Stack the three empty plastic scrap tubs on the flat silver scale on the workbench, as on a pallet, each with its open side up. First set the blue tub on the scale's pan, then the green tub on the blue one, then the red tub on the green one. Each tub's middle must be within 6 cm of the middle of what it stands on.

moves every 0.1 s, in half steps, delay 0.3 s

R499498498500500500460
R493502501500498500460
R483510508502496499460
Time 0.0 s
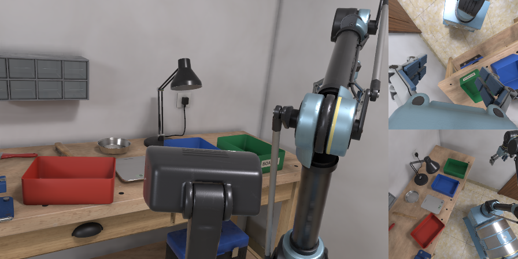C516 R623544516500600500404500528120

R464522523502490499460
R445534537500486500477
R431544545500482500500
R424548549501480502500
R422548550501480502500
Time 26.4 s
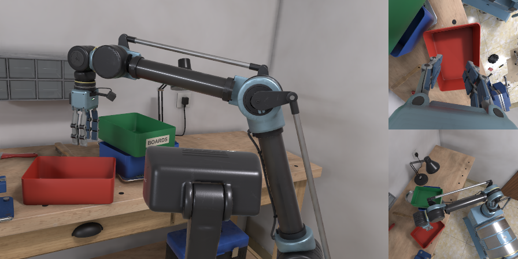C516 R418586501500600501485501401061

R483540429499472498500
R486530450500480500500
R492518471500488500500
R496508485
hold
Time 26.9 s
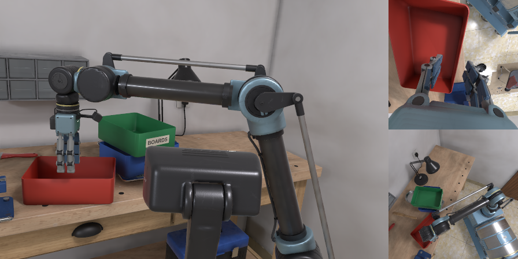C516 R413600480500600501515501401061

hold
hold
R502510499498500501500
R504524499
R506540501
R503550500
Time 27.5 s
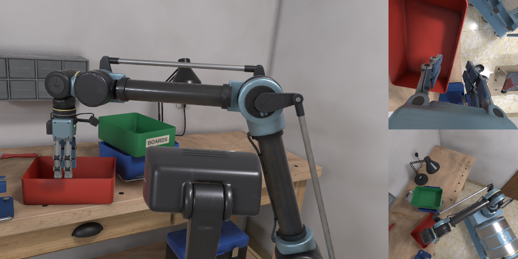C516 R412601477500600500518500402061

R500552500
R500550497
R500538497
R500522497
R499510498
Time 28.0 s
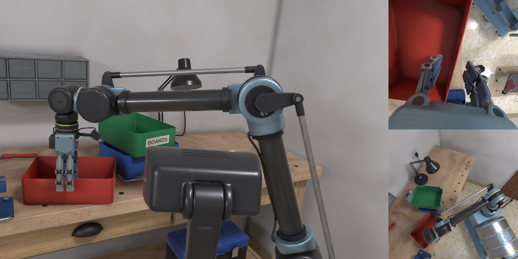C516 R413614478499600500518500402061

hold
hold
R500498497500500500460
R500498497500500500460
R499498498500500500460
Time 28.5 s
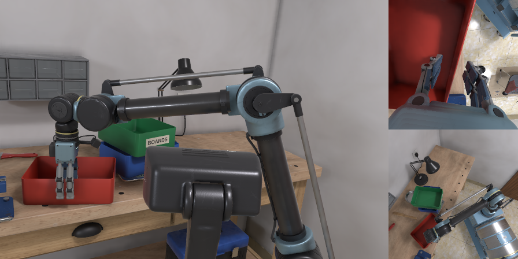C516 R413618478500600500518500402061

R499500498500500500464
hold
hold
hold
hold
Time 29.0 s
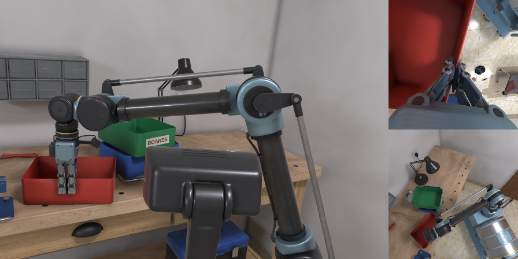C516 R413618478499600500518500402003

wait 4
R498490497
R495476494502500499500
R490452487
R487428483
R487408483
R488396484
R491392489
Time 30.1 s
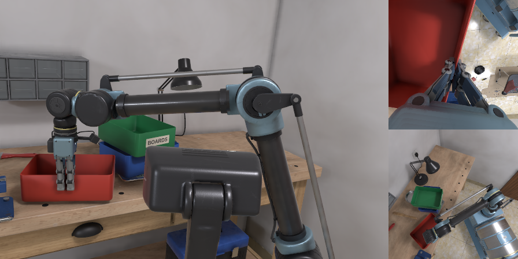C516 R412613477500600500518500402003

R495392494
R499392498
R504392505500498500500
R518402524500490500500
R531414544501484502500
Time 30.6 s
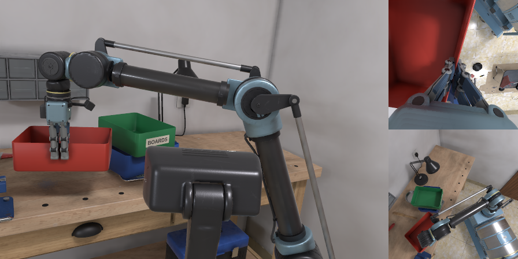C516 R409586474500600500518500402003

R546434563501478502500
R555452574503474500500
R562468581503472500500
R562476581502472499500
R565484581502470499500
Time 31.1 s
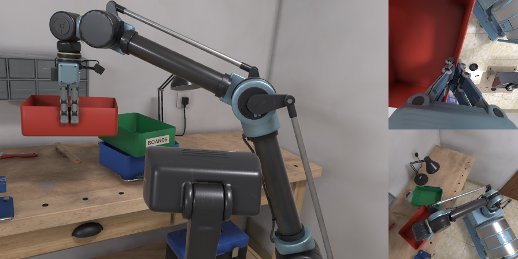C516 R416562483500600499529499404003

R565492581504470499500
R568496581504470499500
R568500581503472500500
R568506581503478500500
R570510580503484500500
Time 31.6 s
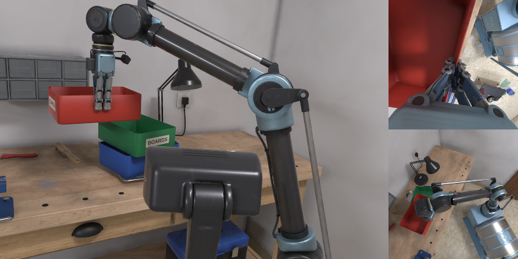C516 R434556505500600499555499416003

R568512579502490499500
R567510577503494500500
R559510570504498499500
R552508561
R536506543
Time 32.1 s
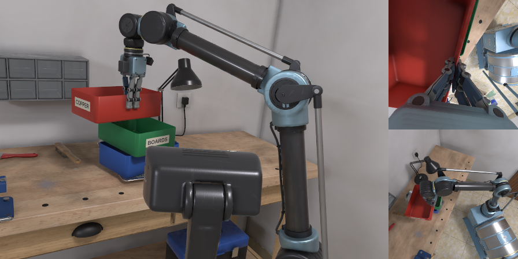C516 R453558528500600498570499428003

R521502524
R507498509
R501498502
hold
hold
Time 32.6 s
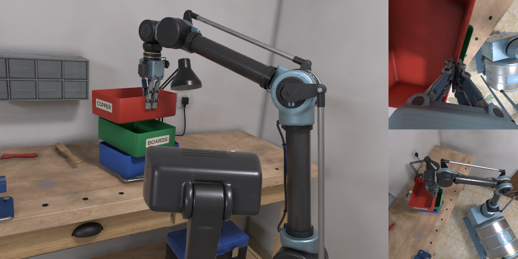C516 R465561542500600499571499429003

hold
hold
R498496497501500502500
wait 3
R500506497
R500514497501500502500
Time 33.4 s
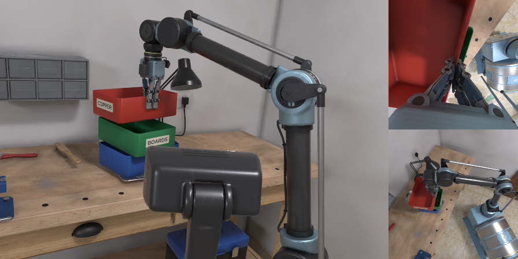C516 R466561542500600500571500429003

R499520498
R498522497
R498522497
R500516497
R499510498
R499504498
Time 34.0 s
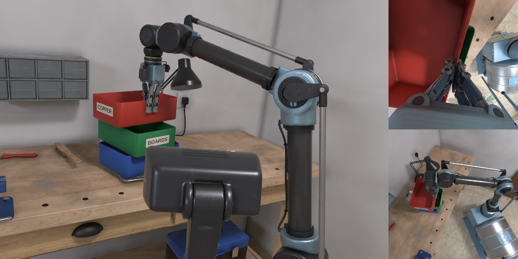C516 R466565542500600500570500429003

hold
hold
R498498497
hold
R499500496502500499540
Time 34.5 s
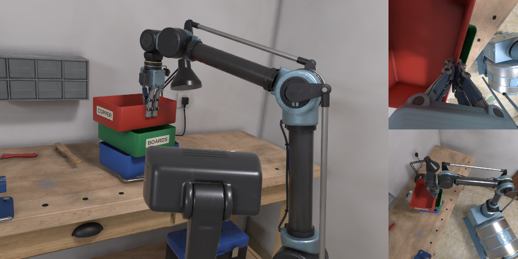C516 R466568542499600500571501429003

R500500497500500500540
R499498498500500500540
R499498498500500500536
hold
hold
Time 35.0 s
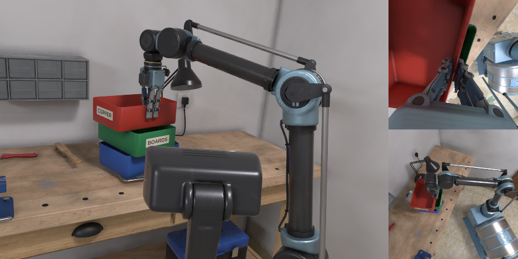C516 R466568542499600500570501429025

hold
hold
R499496498
R499486498500500497500
R499472498
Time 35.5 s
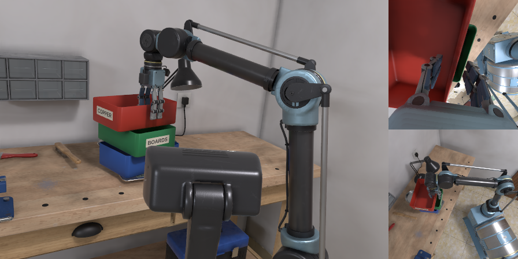C516 R466568542499600500570501429061

R498450497
R499430496
R499420496
R499418498
R496424498
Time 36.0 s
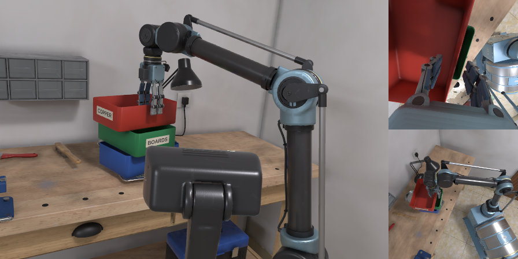C516 R466562543500600500571500429061

R498434497
R498452497
R500470497
hold
R500496497
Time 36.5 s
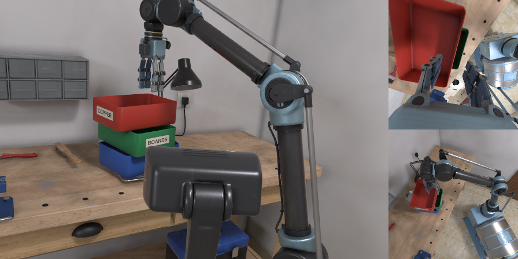C516 R465542542500600500571500429061

hold
hold
hold
hold
hold
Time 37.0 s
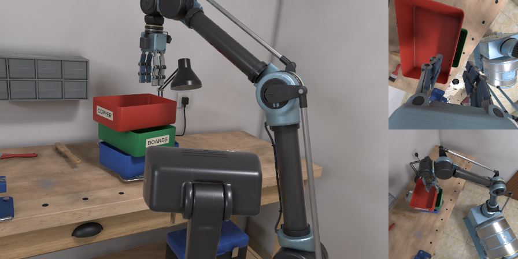C516 R466538542500600500571500429061

hold
hold
hold
hold
hold
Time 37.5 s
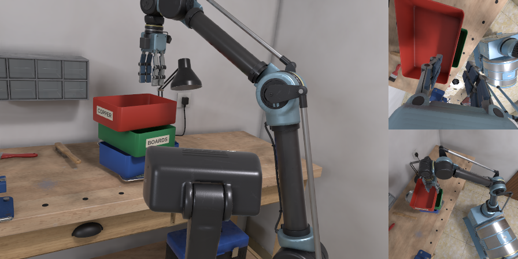C516 R466538542500600500571500429061

done
